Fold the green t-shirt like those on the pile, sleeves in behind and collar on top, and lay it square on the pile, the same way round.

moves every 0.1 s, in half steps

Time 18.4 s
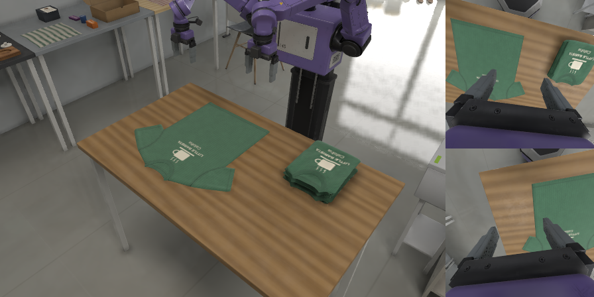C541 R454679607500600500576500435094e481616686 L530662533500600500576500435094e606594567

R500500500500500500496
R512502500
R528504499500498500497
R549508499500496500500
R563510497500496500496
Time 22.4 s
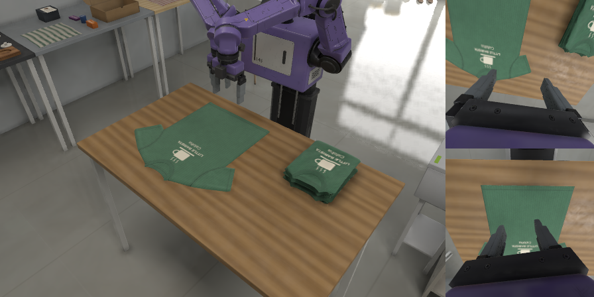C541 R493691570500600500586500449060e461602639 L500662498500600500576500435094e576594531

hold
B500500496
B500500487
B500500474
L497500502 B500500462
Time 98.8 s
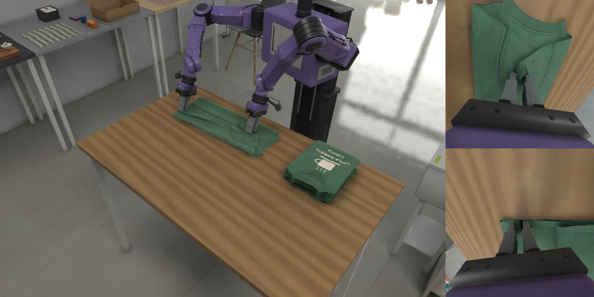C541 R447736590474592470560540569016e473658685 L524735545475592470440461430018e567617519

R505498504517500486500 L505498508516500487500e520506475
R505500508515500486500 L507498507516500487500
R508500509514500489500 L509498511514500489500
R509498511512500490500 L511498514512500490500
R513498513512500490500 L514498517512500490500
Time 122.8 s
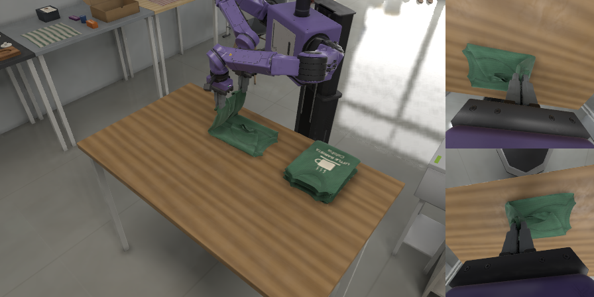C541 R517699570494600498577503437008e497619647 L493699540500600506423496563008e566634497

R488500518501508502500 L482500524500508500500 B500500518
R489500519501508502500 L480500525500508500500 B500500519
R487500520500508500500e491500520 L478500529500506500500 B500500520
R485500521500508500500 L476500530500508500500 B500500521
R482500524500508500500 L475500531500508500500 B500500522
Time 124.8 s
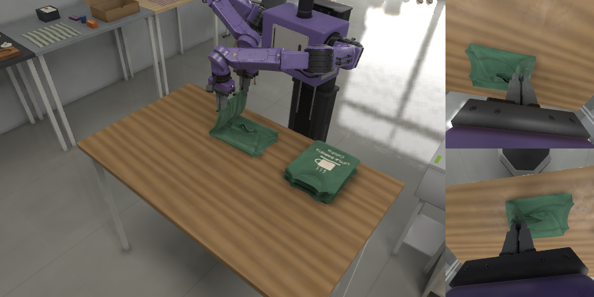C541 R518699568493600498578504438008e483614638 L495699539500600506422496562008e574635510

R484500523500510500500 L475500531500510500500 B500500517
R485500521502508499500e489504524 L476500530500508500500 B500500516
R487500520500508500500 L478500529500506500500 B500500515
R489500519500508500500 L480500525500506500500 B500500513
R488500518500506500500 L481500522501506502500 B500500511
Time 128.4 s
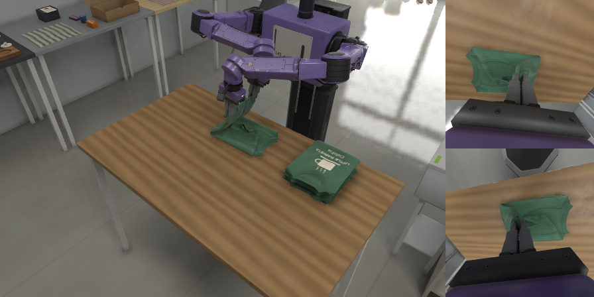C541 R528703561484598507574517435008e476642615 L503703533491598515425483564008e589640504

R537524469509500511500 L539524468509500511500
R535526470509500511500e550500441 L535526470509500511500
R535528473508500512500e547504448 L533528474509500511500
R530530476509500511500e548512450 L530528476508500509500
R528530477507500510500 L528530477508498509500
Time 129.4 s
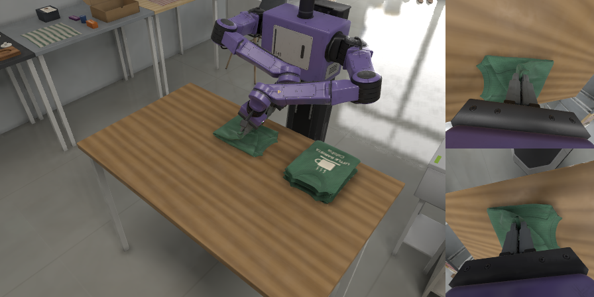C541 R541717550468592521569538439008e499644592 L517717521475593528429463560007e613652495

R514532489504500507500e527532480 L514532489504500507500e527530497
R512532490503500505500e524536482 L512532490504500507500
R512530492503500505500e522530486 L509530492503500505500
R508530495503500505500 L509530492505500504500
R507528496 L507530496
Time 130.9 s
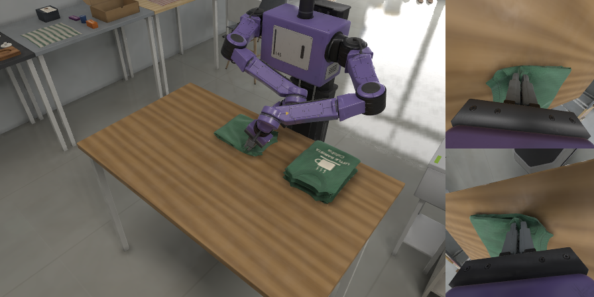C541 R545733546463589526567545441007e508657587 L521733518469589533432455558007e619662494

hold
hold
hold
R497500502 L498500501
hold
L498500501
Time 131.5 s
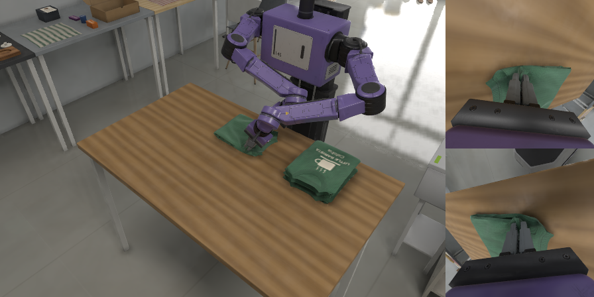C541 R545733546462589526566546441007e508657586 L521733518469589533432455558007e619662494

hold
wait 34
R497500499495500492510 L498500501496500493506
R497500499489500486516 L498500501489500486517
R498500501484500482500 L497500502484500482500
R499500503484498482508 L498500501484500482507
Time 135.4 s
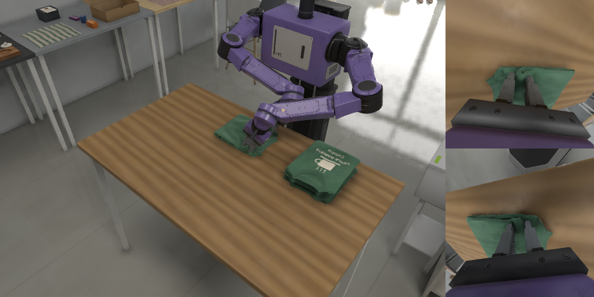C541 R545733546469593520569537438023e502658589 L520733518475593528429463560024e614660494

R501500502486498483500e457518526 L500500500485500484500
R502502499487500484503 L502500499486500483504
R502502499487500484500 L502502499486500483500
R502502499487500484500 L502502499487500484500e468490506
R501502497486500483500 L503502498486502485500
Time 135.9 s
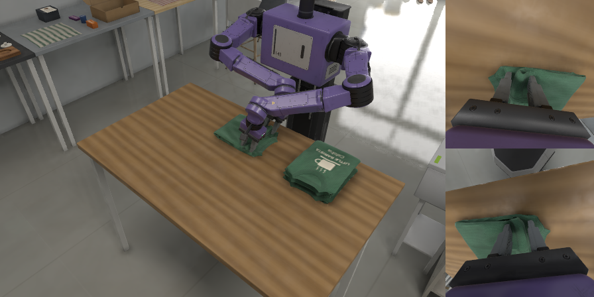C541 R545733546480598510574522436034e493661595 L521733518487598518425479563035e606655496

R504504495485500484500 L505504497485502484500
R507506496486500485500e476526522 L506504494486500485500
R508506495490498488500e483524518 L507504493490500488500
R511506491495498492500e494520509 L512504492492500491500
R514502489496500493500 L514502489
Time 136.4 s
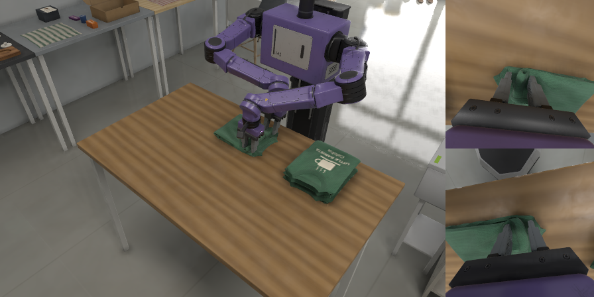C541 R547735545493600500576505435034e488666600 L522734517499600507424495565035e601653497

R517502486 L517502486498500497500
R521500484496500498500 L520502483498500497500
R521500481 L521502481498500497500
R523500480498500497500 L523500480498500497500
R525500479498500497500e520510487 L523500480
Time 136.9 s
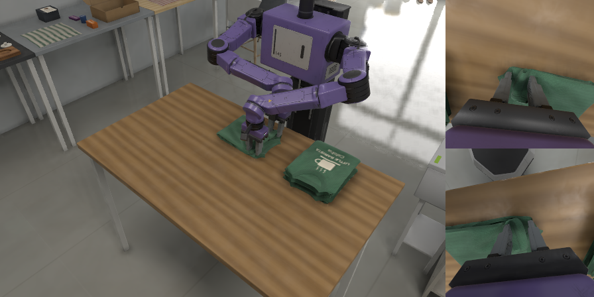C541 R551735541495600498576502435035e492667597 L527735513502600505424498565035e604652496

R523502480e520510487 L525500479499500498500
R521502481e522508486 L524502482499500498500
R520500483499500498500e518506488 L521500484
R519500485 L516500485499500498500
R514500489 L513500487
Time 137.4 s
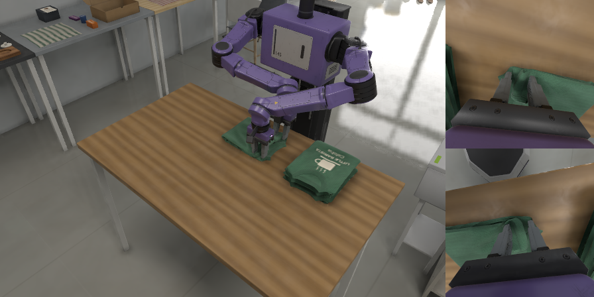C541 R556735537496600497576501435035e496669594 L532735508503600504424499565035e609652495

R511494491 L511494491
R507488493497500499503 L508488495
R506478494 L507478496e509494499
R505470497 L505470497500500500503e513492499
R505466497 L502466496e513492499
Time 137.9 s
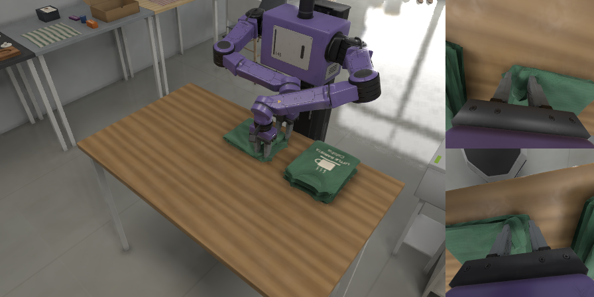C541 R558731535497600496576500435038e497667593 L534731507503600504424500565039e611650495

R503466498 L501466497e507486500
R498468501 L498468501
R494470506 L494470506499500498500
R488472510e485486507 L489472512
R482474516499500498503e475492516 L482474516
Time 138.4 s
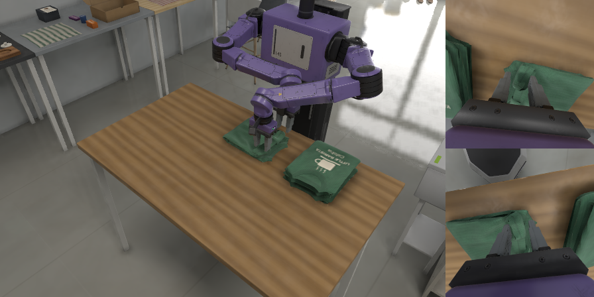C541 R558724536497600496576499435038e496662593 L533724507504600504424500565038e612647495

R474474522e468488521 L474474522499500498500
R468474528499500498500e462486527 L467472526498500497503
R461474532499500498500e459486532 L462474534
R456472535498500497500e454490539 L457472537498500497500
R453474542498500497500e449488547 L453476542498500497500
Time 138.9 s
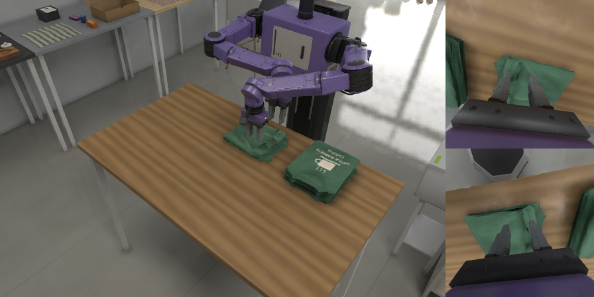C541 R550717542499600494576497435041e487659600 L525717514506600502424503565042e603643498

R448476545498500497500e444492558 L448474545495502496500
R443476549498500497500e447492561 L443476549495502496500
R445478548498500497500e450494566 L445476548496500498500
R462484534 L462484534499500498500
hold
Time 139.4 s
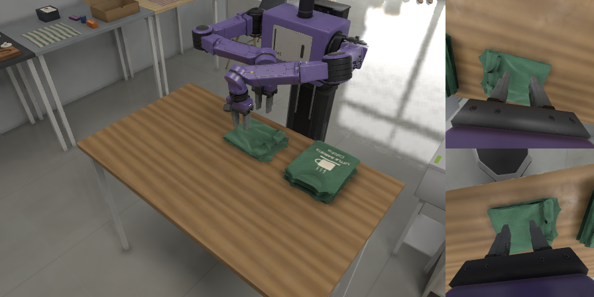C541 R538712553502600491576493435041e475657614 L513711524509600499425507565041e588638504

R499502503502500499500 L499502503500500500500
hold
R501500497 L501500497
hold
R504508495501500502492 L505508497501500502491
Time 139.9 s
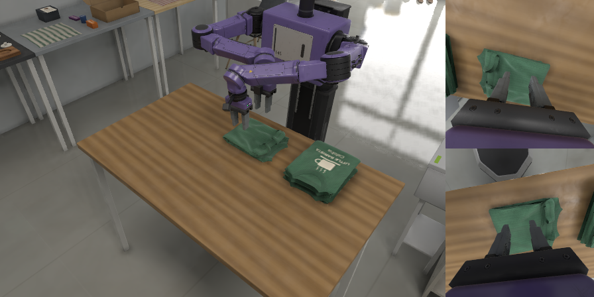C541 R537712553502600492576493435041e475658614 L513712525509600499425507565041e588638505

R514524484504500502500 L517524486500500504500
R522538476505500504483 L527538480502500506492
R525542472507500503500e528524465 L529542479502500506500
R523540473506500501484 L527540480502500506493
R519538478504500502500 L524538482502500506500
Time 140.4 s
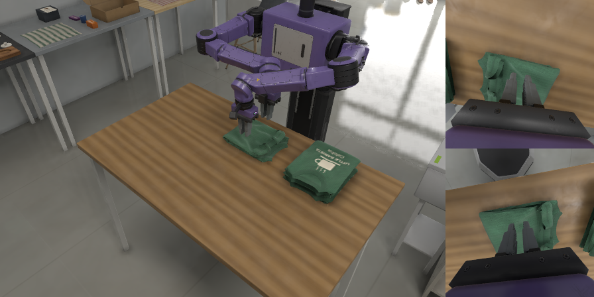C541 R542720548500600496576497435017e480661607 L518719521504600500424503565017e594642501

R517536482504500502495 L522536486500500504495
R516534485 L517534486500500504500
R513532487503500501497e517522486 L514532489e518524491
R510528489e513524491 L511530491
R507528493 L508528495500500500496
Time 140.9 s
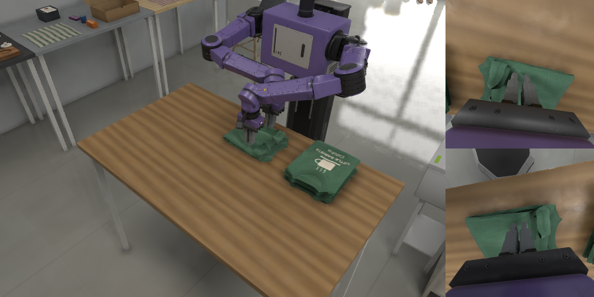C541 R545728544499600499576500435009e485666602 L522728517501600501424500565012e599647498

R504526495 L507526496
R503526498 L505526497
R503524498 L503524498
R503522498500500500503 L502522499
R502518499500500500503 L502518499
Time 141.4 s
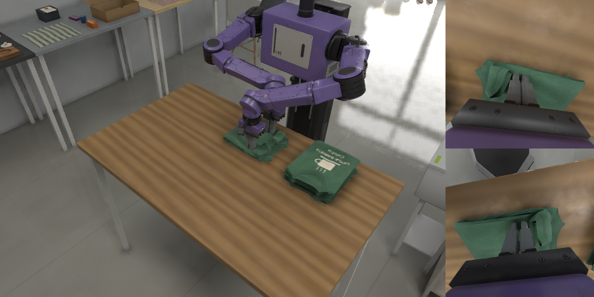C541 R546734543499600499576500435011e487669602 L523734517501600501424500565006e599650498

R502514499500500500497 L502514499
R500512500 L500512500
R500510500e501512502 L500510500
R500508500500500500497 L500508500
hold
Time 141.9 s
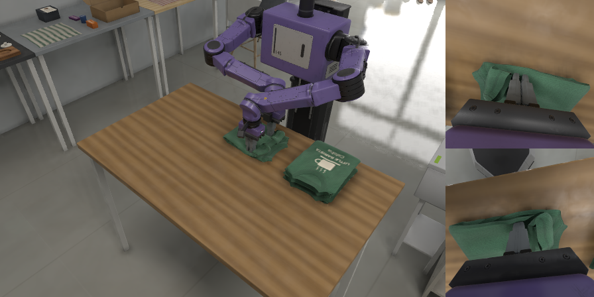C541 R546737543499600499576500435000e487671602 L523736517501600501424500565007e599651498

R500502500500500500508
hold
hold
hold
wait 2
R502502499500500500507 L503504498500500500506
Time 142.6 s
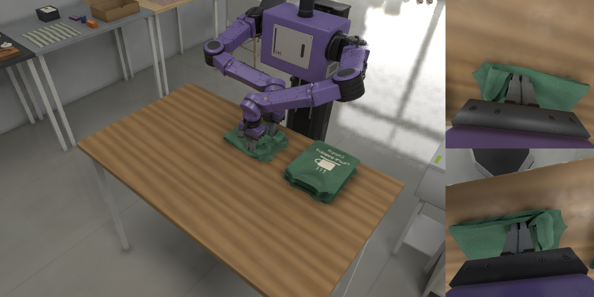C541 R546737543499600499576500435007e487671602 L523736517501600501424500565007e599651498

R505504497499500498513 L506504494499500498513
R506504494 L507504493
R506504494498500497507 L506502494498500497506
R506502494 L507502493
R506502494497500499507 L508504495499500498507
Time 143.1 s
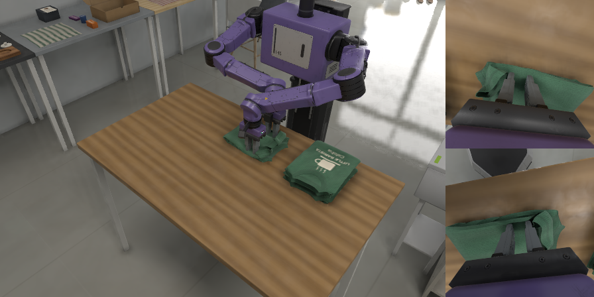C541 R548737542501600498576498435031e488671601 L525736515502600500424502565031e599651498

R507502493 L507504493499500498500
R507502493499500498506 L507502493499500498506
R508502495 L507502493
R507504496500500500507 L507504496500500500507
R506504494500500500500 L507504496
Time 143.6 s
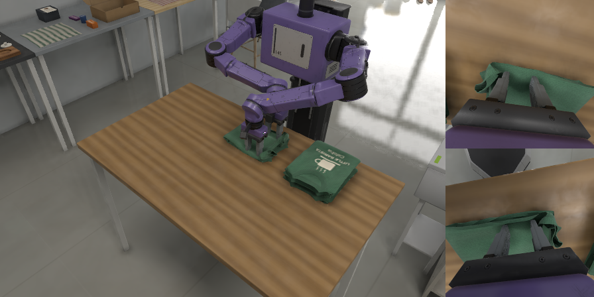C541 R549737541500600497576498435044e489671600 L526736514502600500424502565044e601650497

R506502494500500500506 L507502496500500500506
R507502493 L507502493
R506502494500500500507 L507504493499500498507
R506502494e508510497 L507504493
R507502496500500500507e506510498 L507502493499500498506
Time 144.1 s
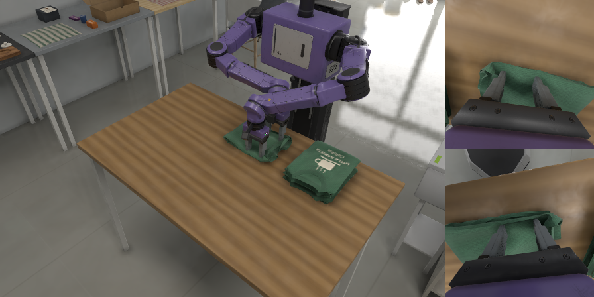C541 R551736539500600497576498435063e491671599 L528736513503600499424502565063e602650497

R508504495 L507502493
R507502493499500498506 L507502493500500500506
R507502493 L507504493
R506502494500500500507 L507504493500500500507
R506502494 L507502493
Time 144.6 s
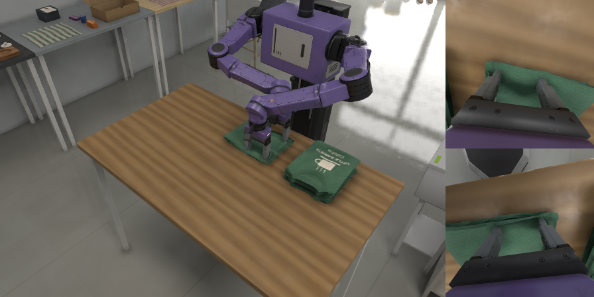C541 R552737538500600497576498435075e492672598 L529736512502600500424502565076e604650496

R506502494500500500506 L506502494499500498506
R506502494 L506502494
R506502494499500498506 L506502494499500498506e506504498
R506502494 L507502493e508510497
R507502493500500500507 L508502495499500498506e506504498
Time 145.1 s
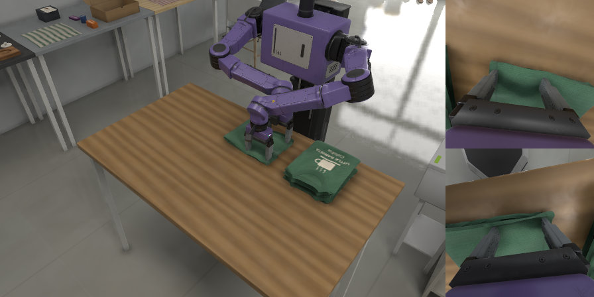C541 R554736537501600497576497435094e493672597 L531736510503600500424502565094e606651496

R507502493 L507502493
R506502494 L507504496
L504502495
hold
hold
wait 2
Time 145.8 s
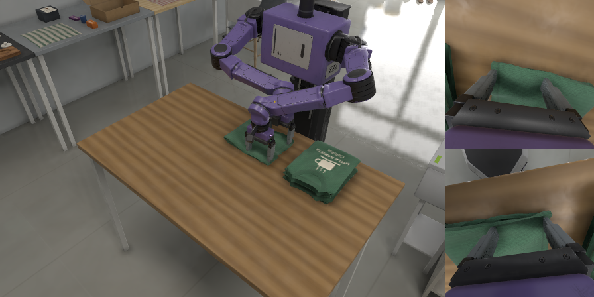C541 R554737536500600497576498435094e495672596 L532736510503600500424502565094e607651496

R502502499
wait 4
R502490499499500498497 L502492499500500500497
R502480499 L502482499
R500474500 L500476500
R498474501500500500497 L498474501
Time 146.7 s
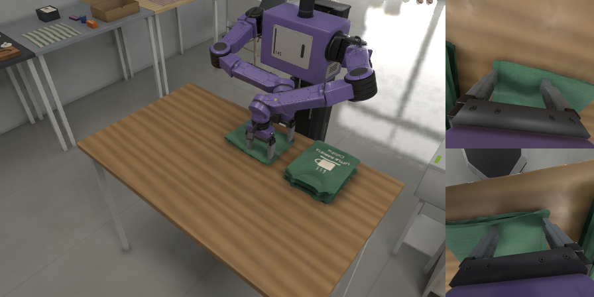C541 R555733536501600497576498435088e494670596 L532733509503600500424502565091e608649496

R498474501e497488499 L498474501
R498474504500500500497e493494504 L498476504499500498494
R493476507e488492508 L493476507
R485476514500502500494 L485474514500500500494
R475476524 L475474524
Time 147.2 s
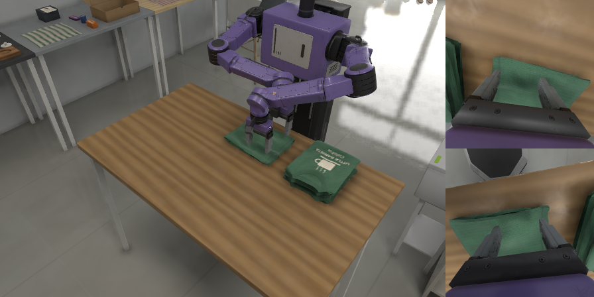C541 R553727538500600497576497435079e492667597 L530727511503600499424503565079e607646496

R467474531499500498493 L466476532500500500493e466490510
R460476538 L458476539e458494513
R455480541502500499494 L455478541499500498494
R456484543502500499500e460490541 L455484541
R460490541500500500495e460500545 L457490540500500500495
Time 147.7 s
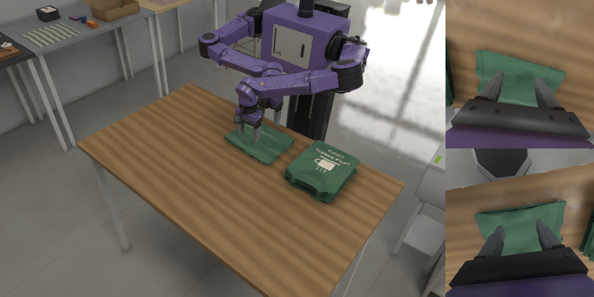C541 R544722546502600496576497435066e482663605 L521722519504600499424504565066e597643499

R462496537 L462496537
R464500533500500500495 L466500532500500500495
R467502531 L466502529499500498500
R469506530500500500495e476506537 L468506528499500498496
R469508530499500498500e477512541 L469508530499500498500
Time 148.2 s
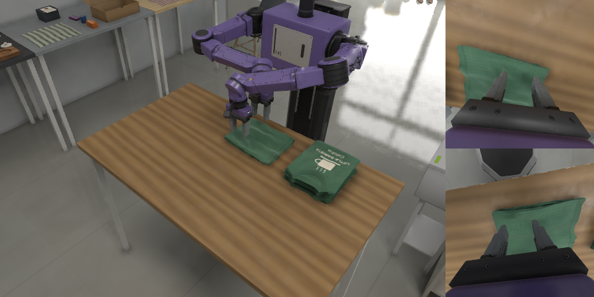C541 R535722555502600495576496435051e475663615 L512723528505600499424505565052e586643504

R469512530499500498496e476512544 L469510530499500498495
R469514530497500499500e477510546 L469514530
R469518530497500499496e482512542 L469518530501500497496
R471520528e482516545 L470522527
R472522527 L471522526499500498500
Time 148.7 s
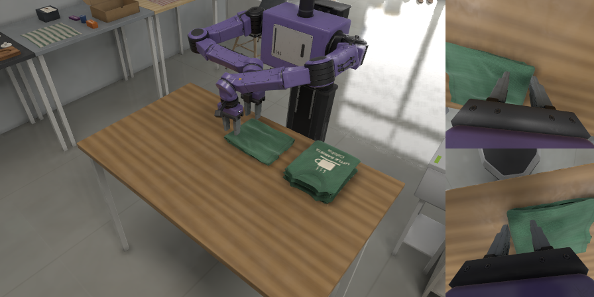C541 R528726561503600494575494435043e469667626 L505726534507600498424506565043e577646510

R482516516 L482516516
R493508507500500500500 L493506507
hold
hold
hold
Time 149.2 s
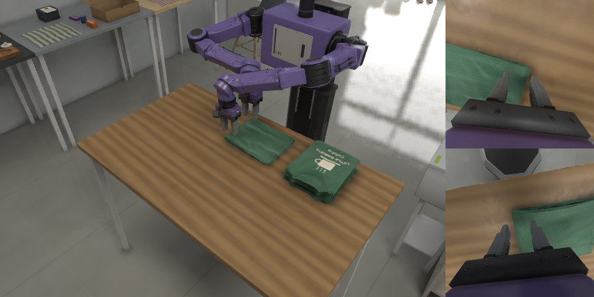C541 R526728563503600493575494435043e468668629 L503728536507600498424507565043e574647512

hold
R506512498499502498508 L503512498499502498509
R513522494498502497515 L507522496496504498515
R516528495498504494500 L508528495496504498500
R513526494 L509526496496504498500e497518499
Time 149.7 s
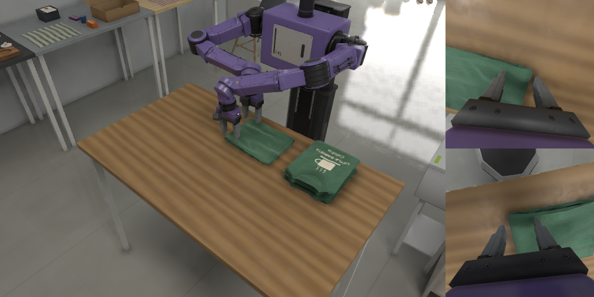C541 R528732562505600493574491433058e469670629 L504732535508600496426509566058e574648513

R509524496500502496500 L508524497
R507520496e504520502 L505520497497502499500
R504516500 L503516498
R502514499500500500503 L502514499500500500503
R500512500 L500512500500500500500
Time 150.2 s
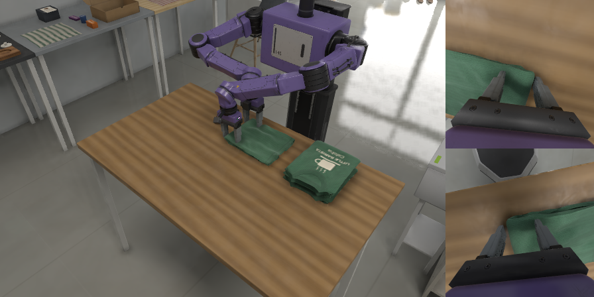C541 R529736562507599492574490433061e470674629 L505736535509599495427510567061e574651512

R500510500 L500510500
R500508500 L500508500
R500506500 L500506500
L500504500
R500502500500500500494 L500502500500500500494
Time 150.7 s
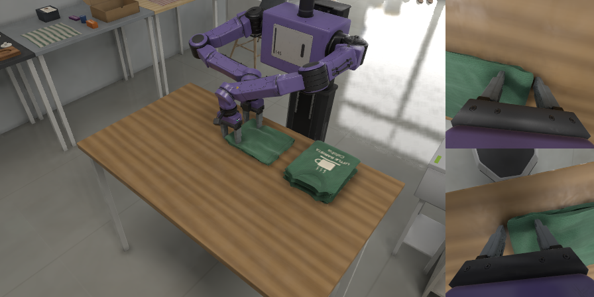C541 R529738562507599492574490433059e470674629 L505738535509599494427511567061e574652513

R502502499 L502502499
R503502498500500500495 L505502497500500500490
R505502497 L505502497
R505500497500500500495 L504500495500500500495
R506500494 L504500495
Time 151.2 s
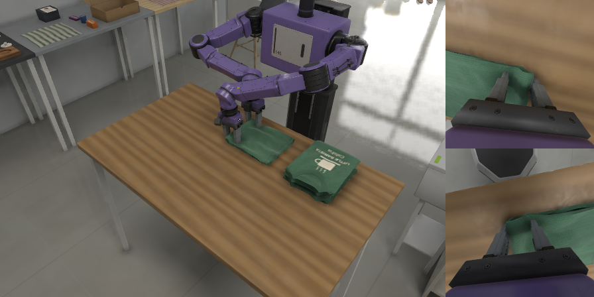C541 R530737561507599492574489433045e471675628 L506737534509599494427511567045e574652512

R506500494500500500495 L506500494501500502495
R506502494 L506502494
R504502495500502500495 L506502494500500500495
R505500497 L504500495
R505500497500500500495 L504500495502500499494
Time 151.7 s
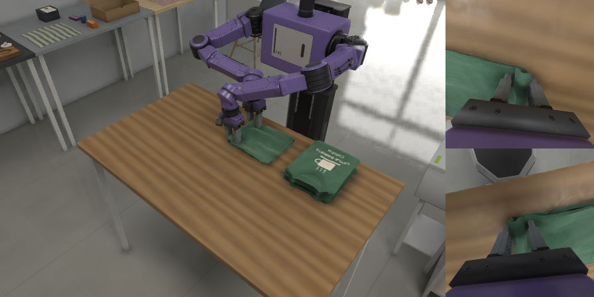C541 R531737560507599491573489433031e471674627 L507737533509599494427511567030e575651511

R505500497 L506502494
R506502494501500502494 L506502494500500500495
R506502494 L506500494
R506502494500500500495e506508494 L504500495500500500494
R505500497 L506502494
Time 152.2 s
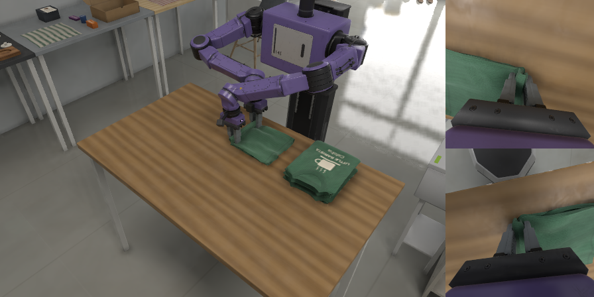C541 R532737559507599492573489433021e472674625 L508737532509599494426511567021e576651511

R505500497502500499494 L507502496500500500494
R504500495
R504502495 L504502495
hold
hold
hold
